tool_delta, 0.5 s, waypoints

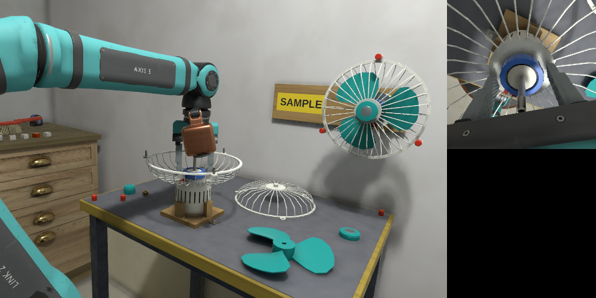R -64 208 749, -1 100 0, 100 1 4, 66. Camera 1185, 1 20 98, 100 -6 0

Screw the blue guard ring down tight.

R500500500499499358500
